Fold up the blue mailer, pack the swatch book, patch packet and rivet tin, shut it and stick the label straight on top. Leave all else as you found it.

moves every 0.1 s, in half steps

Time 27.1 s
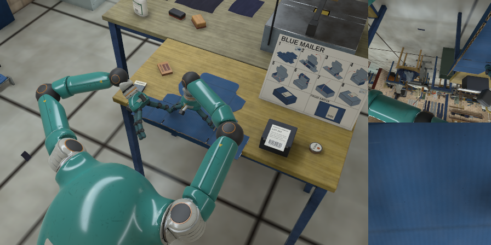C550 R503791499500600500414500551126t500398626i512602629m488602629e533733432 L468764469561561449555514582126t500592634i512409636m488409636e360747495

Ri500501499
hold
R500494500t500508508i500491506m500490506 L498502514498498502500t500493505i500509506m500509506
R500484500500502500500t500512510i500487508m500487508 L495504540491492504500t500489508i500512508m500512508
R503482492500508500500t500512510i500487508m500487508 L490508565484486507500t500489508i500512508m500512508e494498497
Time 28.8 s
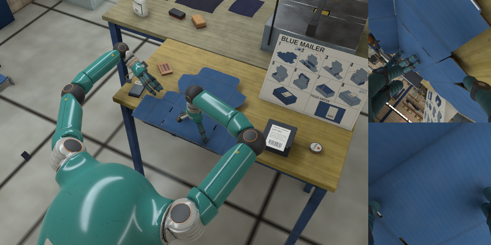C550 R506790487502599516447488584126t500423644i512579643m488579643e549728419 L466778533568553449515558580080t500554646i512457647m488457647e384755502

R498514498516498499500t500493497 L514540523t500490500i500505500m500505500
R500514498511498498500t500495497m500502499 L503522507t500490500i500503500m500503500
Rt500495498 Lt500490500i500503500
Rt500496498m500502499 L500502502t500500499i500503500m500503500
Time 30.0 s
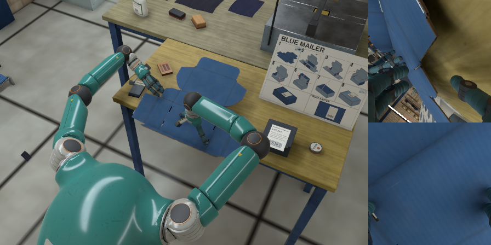C550 R505790486503597524446481582126t500418641i512581643m488582642e552728416 L468784535568554450515557581057t500538645i512463646m488463646e388757502

Rt500496498
L502500500
L504500499
L514502492
L525504484
L537506476
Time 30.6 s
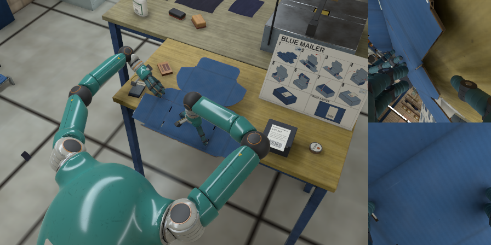C550 R505790486503597524446481582126t500417641i512581643m488582642e552728416 L470784534568554450515557581057t500538645i512463646m488463646e388757502

L544506469
L550506468
L554504471
L554500471
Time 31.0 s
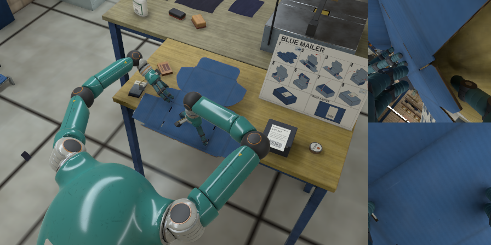C550 R505790486503597524446481582126t500417641i512581643m488582642e552728416 L481785527568554450515557581057t500538645i512463646m488463646e391759502

L552500473500498500500
Rt500497499 L543500477
Rm500499500 L531500483
Rm500499500 L520500491
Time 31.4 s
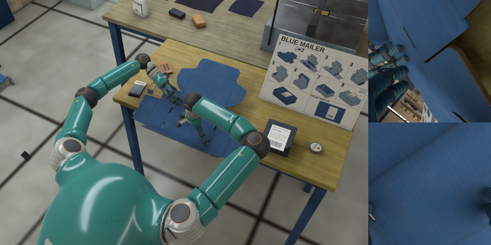C550 R505790486503597524446481582126t500414640i512581643m488582642e552728416 L489785522568554450514557581058t500538645i512463646m488463646e394760502

Rt500502501
Rm500501500
Rt500504502
Rt500505503 L500502498
R502506502498500500500t500504502i500502499m500503499
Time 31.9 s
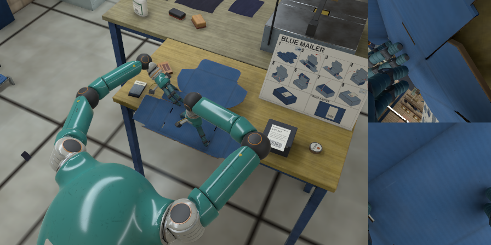C550 R506791486503597524447481582126t500413639i512581643m488581642e552728416 L491785521568554450514557581058t500539645i512463646m488463646e395760502

R502496502492498490500
R504486503485492483500m500503499
R510482510485474481500i500501499m500502499
R519484520489458484500t500500499m500500499e479488515
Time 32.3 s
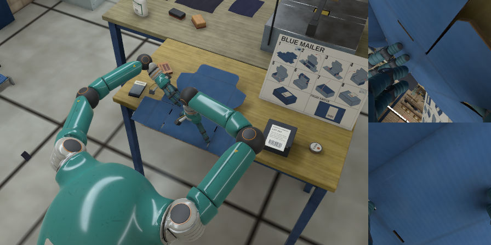C550 R507788486511598516438494578126t500417641i512583642m488585641e547726420 L491785521568554450514557581058t500538645i512463646m488463646e395760502

R524490527492448486500t500499499m500499500e486492510
R524496527496448491500
R519508520496462497500
R512522512494478499500
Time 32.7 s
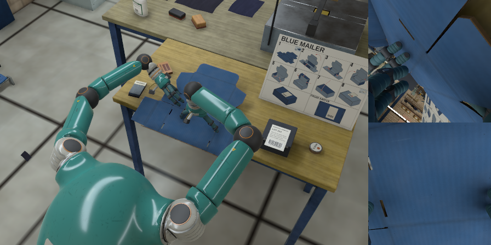C550 R512788492512598516415502553126t500416640i512583641m488584641e546726421 L491785521568554450514557581058t500538645i512463646m488463646e395760502

R506528509494490501500
R503534505493498503500
R502536502493500503500 Lt500498500
R502536502494502501500i500499501m500498501
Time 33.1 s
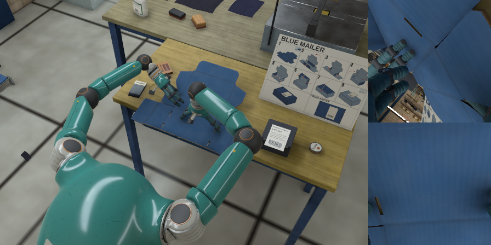C550 R513791493507599514412500548126t500415639i512585640m488584641e546729422 L491785521568554450514558581060t500540646i512463646m488463646e395760502

R500534500t500504502i500497502m500496502
Rt500507504i500494503m500494503 Lt500496500
Rt500510505i500492504m500493503
Lt500495500
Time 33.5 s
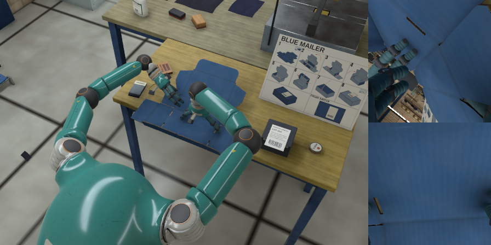C550 R513791493506599513412499548126t500414639i512585639m488581642e546730422 L491785521568553450514558580059t500540646i512463646m488463646e395760502

hold
Rt500509505
hold
L502498500504500499500t500496500
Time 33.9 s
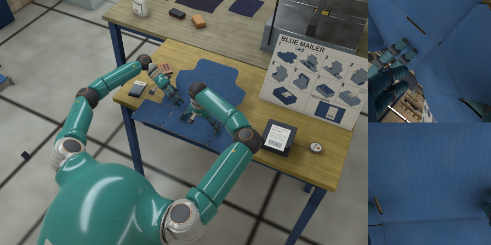C550 R512791493506599513412499548126t500414639i512585640m488581642e546730422 L491785521568553450514558580058t500538646i512463646m488463646e395760502

Rt500508504i500493504m500496502 L499496494513502494500
Ri500494503m500497501 L497494485524502490500
Rt500506503i500495503m500498501 L494494477535502488500
L493496472541504485500t500496499
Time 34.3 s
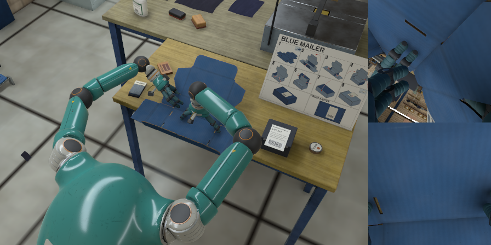C550 R512791493506599513412499548126t500414639i512585639m488581642e546730422 L490784519571555456517547587058t500539646i512463646m488463646e387760501

L493498472541504485500
Rt500507503 L492502474541504485500
L492504476543504487500
Ri500494503 L492508478543506487500
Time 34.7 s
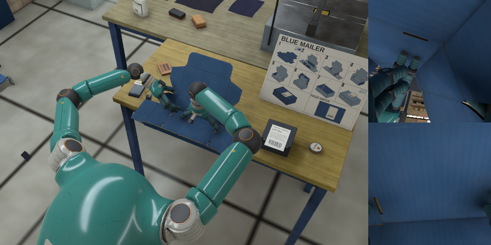C550 R513791493506599513412499548126t500414639i512585639m488581642e546730422 L488783514577558473523515596058t500539645i512463646m488463646e374759499

R500530500t500509505i500492504m500495502 L492514478541506485500t500495500
Rt500512506i500490505m500493503 L492518478539506487500
Rt500513506i500489505m500492503 L497522485534504490500
Ri500490505m500493503 L499524494530502493500
